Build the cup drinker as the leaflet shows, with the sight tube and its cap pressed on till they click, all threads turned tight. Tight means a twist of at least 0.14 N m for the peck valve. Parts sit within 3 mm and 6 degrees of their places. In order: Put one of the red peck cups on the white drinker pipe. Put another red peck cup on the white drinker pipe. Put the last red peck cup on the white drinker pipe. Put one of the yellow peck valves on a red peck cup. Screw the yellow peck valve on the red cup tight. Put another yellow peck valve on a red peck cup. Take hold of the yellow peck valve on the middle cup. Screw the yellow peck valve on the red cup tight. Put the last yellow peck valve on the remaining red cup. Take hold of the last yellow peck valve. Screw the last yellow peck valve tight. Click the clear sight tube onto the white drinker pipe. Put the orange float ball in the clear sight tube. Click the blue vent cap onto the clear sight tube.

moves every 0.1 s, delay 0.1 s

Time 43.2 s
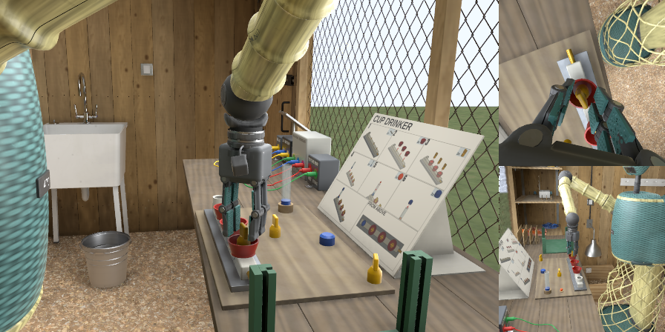C512 R497571436500600500405500531036e519454333

R499500500500448500500
R500500500500447500500
R500500501501447500500
R500501500500447501500
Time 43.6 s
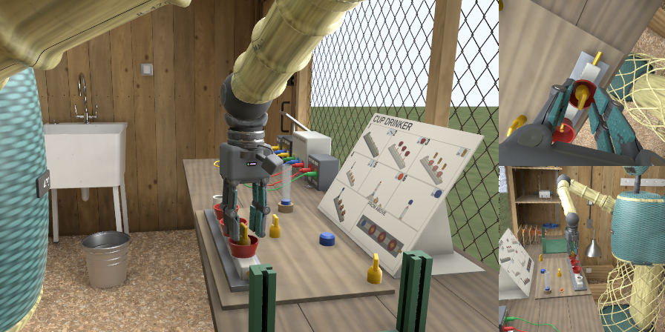C512 R497571436500600500411500454036e522462330

R500500500500448500500
R500500500500448500500
R499500501500448500500
R499500500500448500500
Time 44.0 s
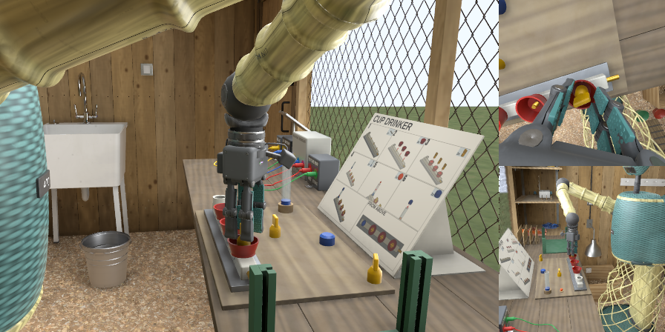C512 R497571436500600500471500404036e525468328

R500500500501448500500
R500500500501448500500e505516494
R499501500500450500500
R500500500500450500500
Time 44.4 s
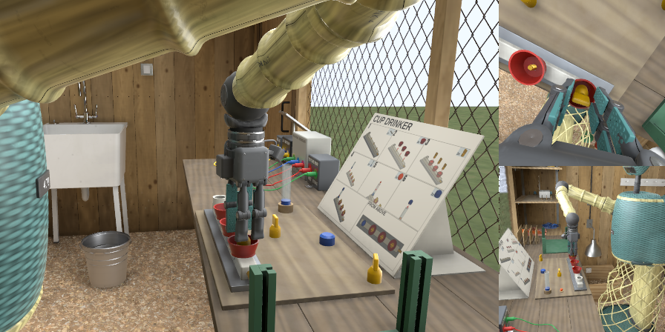C512 R496571436500600500547500412036e527475326

R500500501500450500500
R500500500500450500500
R500500500500450500500
R500500500500452500464e503512498
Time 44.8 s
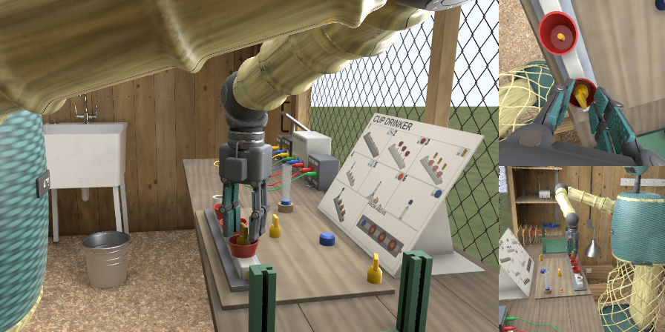C512 R497571436500600500595500468036e528479325

R499500500500461500500
R500500500500473500500
R500500501500486500500
hold
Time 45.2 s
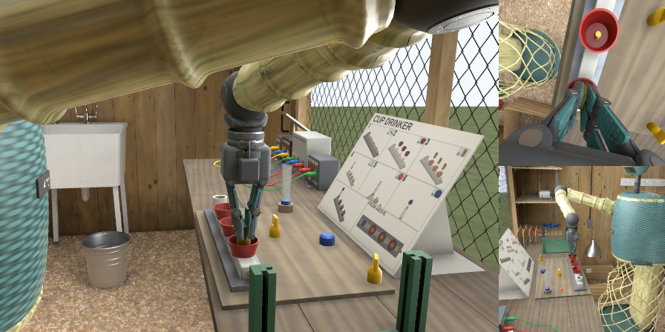C512 R496571436500600500598500519008e529483324

hold
hold
hold
R500500501500521500500
R500500501500543500500
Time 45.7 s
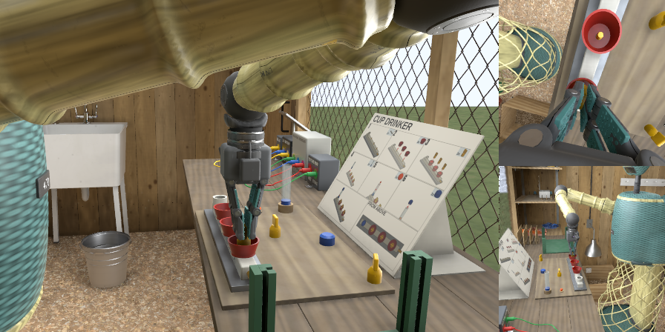C512 R496571436500600500599500517007e529483324

R501500501500551500500
R501500501500551500500e498492501
R501500501500552499500
R501500501500552500500
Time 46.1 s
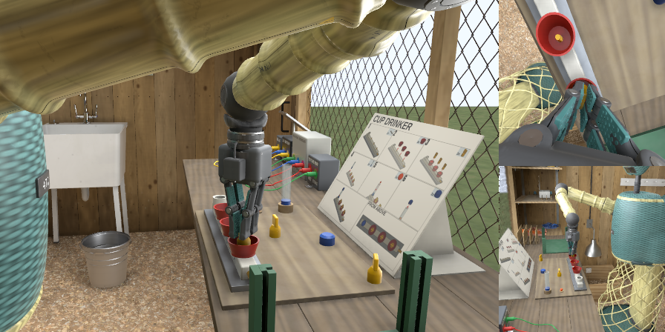C512 R496572436500600500584500446007e528479325

R501500501500552500500
R501500501499552500500e497489503
R501500500499552500500
R501500500499551500500
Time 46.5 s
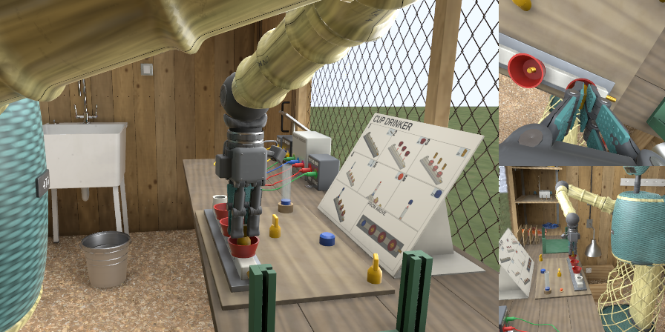C512 R496572436500600500523500403007e527474326

R502500500499552500500
R502500500499552500500e496488503
R501500500499552500500
R501500500499552500500
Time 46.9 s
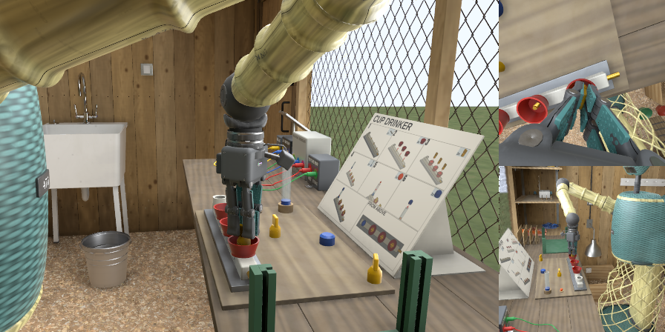C512 R496572436500600500450500414007e525469328

R501500500499554500500
R501500499499554500500
R501500499499554500500e493485505
R501499499499554500500
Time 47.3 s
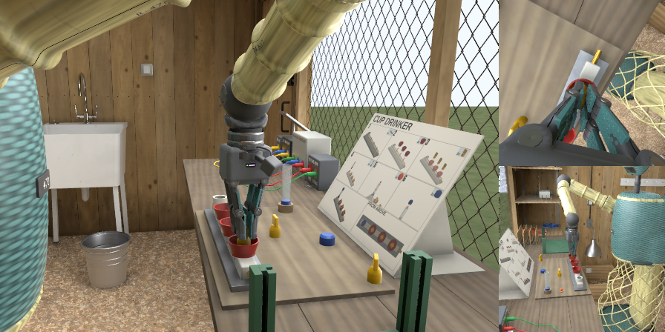C512 R496572436500600501403500475007e522462330

R501499499499554500500
R501499499499554500500
R500499499499554500500
R500499499499554500500
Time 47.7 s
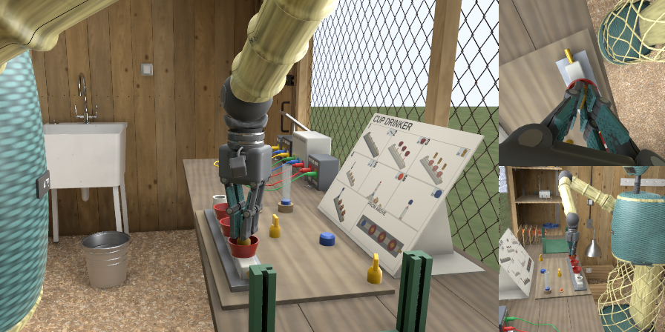C512 R496572436500600501415500552007e519455333

R500499499499553500500
R500499500499553501500
R500499500499554501500
R500499500499555501500
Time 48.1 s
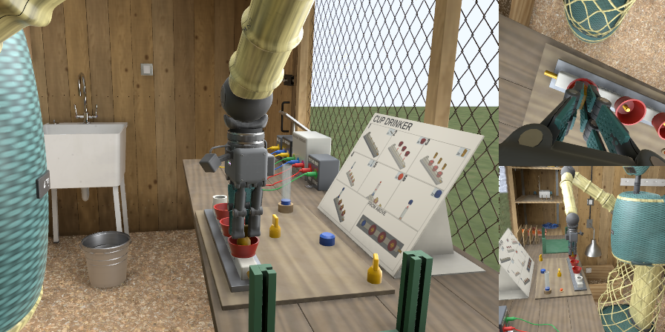C512 R497572436500600501479499598007e513445338

R500499500499555501500e483477516
R500499500499555500500
R500499501499555500500
R500499501499556500500
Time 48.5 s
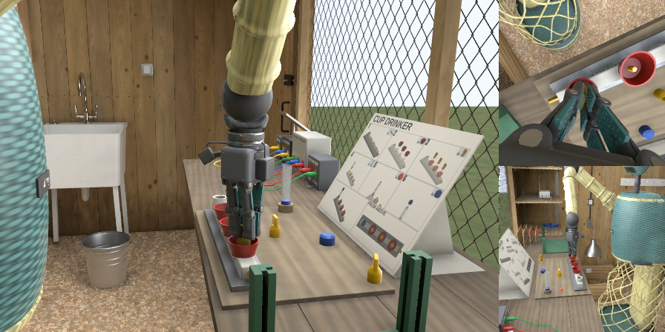C512 R496572436500600500558500582007e505434346

R500499501500555500529
R500499501500540500500e472476524
R501499500499522500500e474480523
R500499500499504500500e481487517
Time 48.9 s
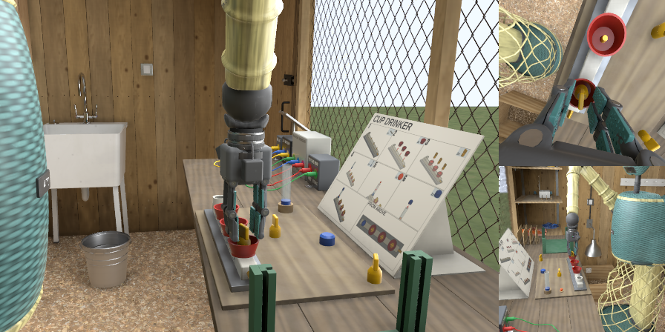C512 R496572436500600500596500527037e494423357

R500499500500489500500e491494508
R501500500500477500500
R500501500500467500500
R500501499500456500500
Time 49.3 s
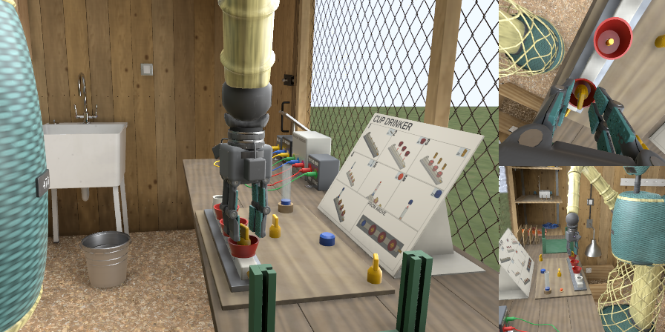C512 R496572436500600500589500546036e491421360

R499500500501447500500
R500500500501444500500
R500500500500443500500
R500500500500443500500
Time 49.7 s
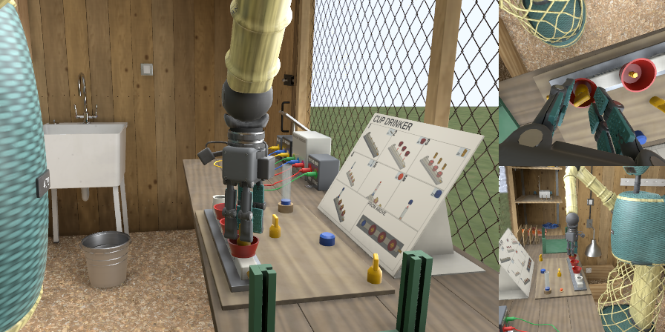C512 R497572436500600500529500596036e503431349

R500500500501444500500
R500501500501446500500
R499501500500446500500
R499500501500446500500
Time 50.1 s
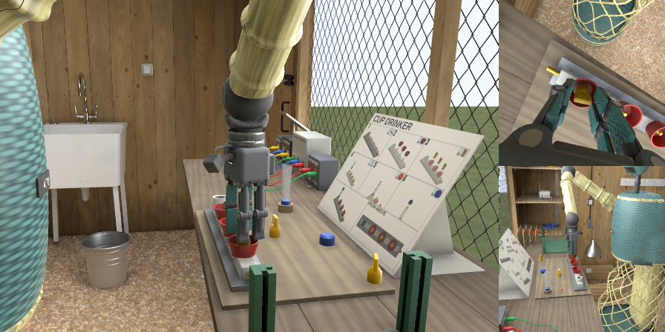C512 R497572436500600500448500586036e512443339

R500500501500446500500
R500500500500447500500
R499500500501448500500
R500500500501448500500
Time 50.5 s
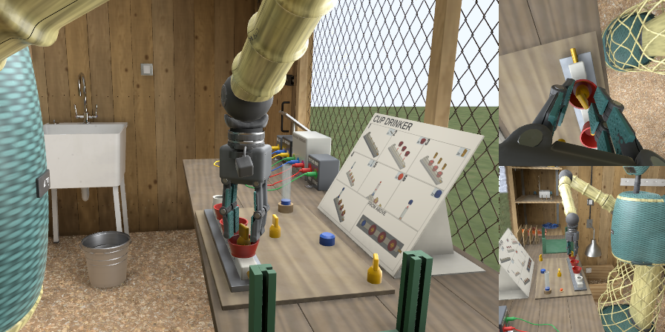C512 R497572436500600500402500521036e518453334

R500501500500448500500
R500500500500448500500
R500500500500448500500
R499500500500447500500
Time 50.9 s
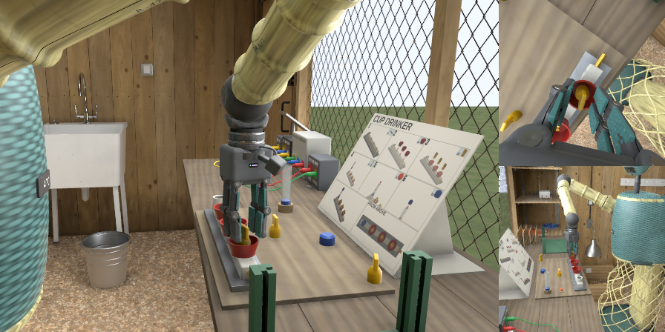C512 R497572436500600500416500445036e522461331

R499500500500448500500
R500500501500447500500
R500501500500448500500
R500500500500447500500
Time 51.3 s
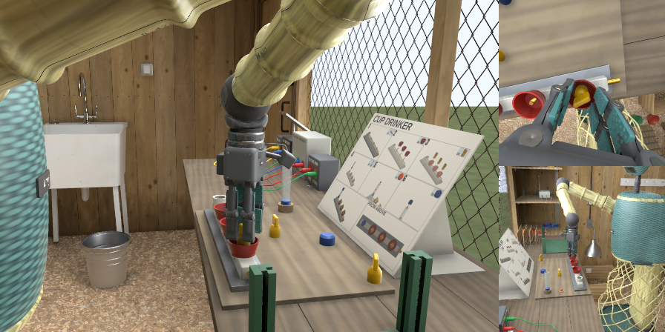C512 R497572436500600500481500402036e524467328

R500500500500448500500
R499500501500450500500
R499500501500450500500
R500500500500450501500
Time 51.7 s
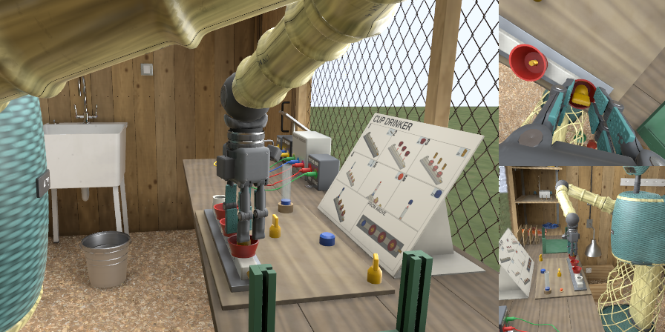C512 R496572436500600500555500416036e526473327

R500500500500449500500
R500500500501450500500e504514495
R499500500501450500464
R500500500500457500500
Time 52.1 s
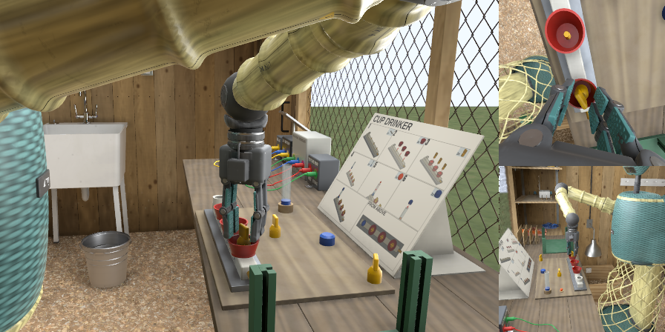C512 R497572436500600500597500478036e528478325

R500500500500466500500
R500500501500480500500
R501500500500492500500
hold
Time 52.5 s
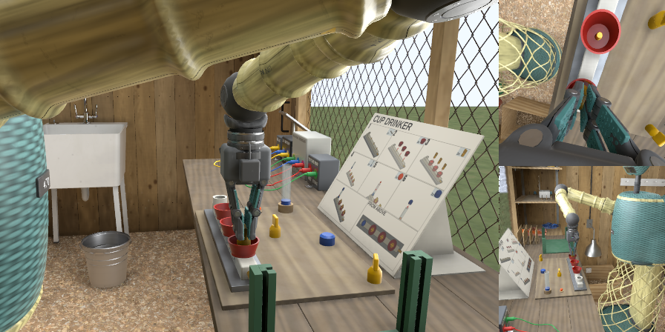C512 R496572436500600500598500520007e528481325

hold
hold
hold
R500500500500522500500
R500500500500544500500e498493501
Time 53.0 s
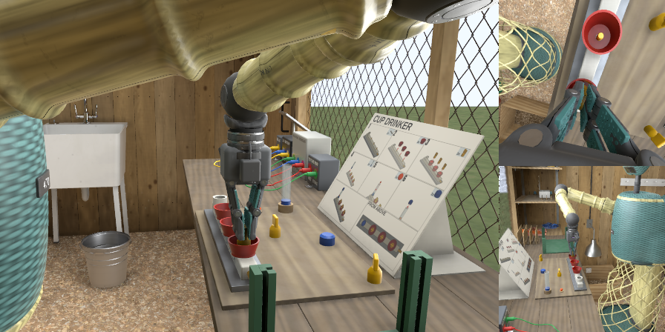C512 R496572436500600500598500517007e528481325

R501500500499552500500
R501500500499552500500
R500500500499552500500
R501500500499552500500e497490503
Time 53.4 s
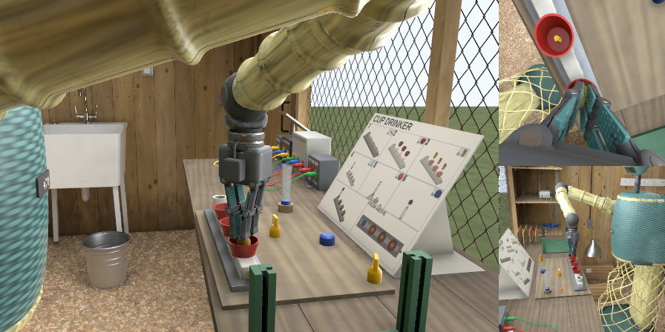C512 R496572436500600500583500444007e527477325

R501500500499551500500
R501500500499551500500
R500500500499551500500
R500500500499551500500
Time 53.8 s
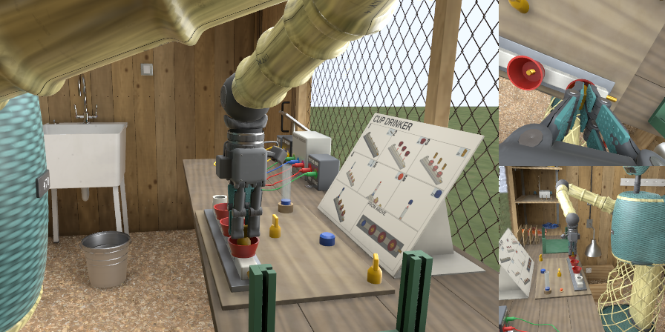C512 R496572436500600500520500402007e526472327

R501500500499552500500e496488504
R501500500499551500500
R501500500500551500500
R501500500500551500500
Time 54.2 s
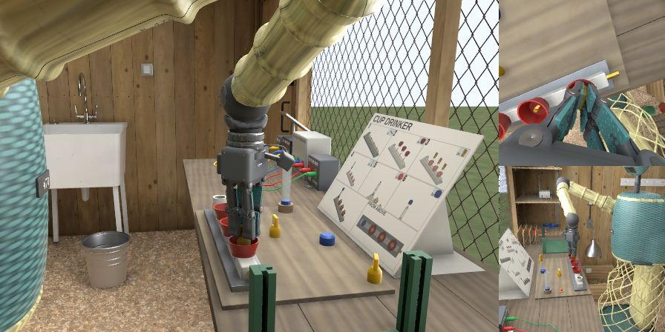C512 R496572436500600500446500416007e524466329

R501500500499551500500
R501500500499552500500
R501500500500552500500
R500500500499551500500
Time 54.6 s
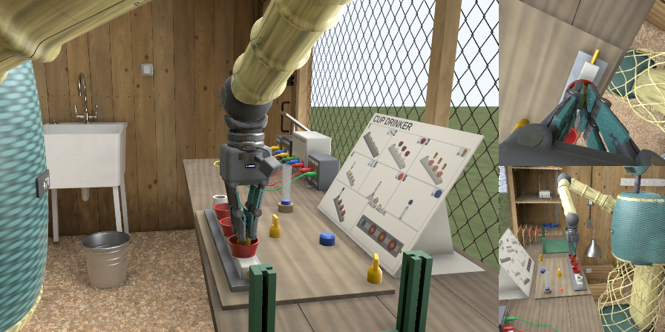C512 R496572436500600500402500479007e521459331

R501500500499552500500
R501500500499553500500
R501500500499554500500
R501500500499554500500
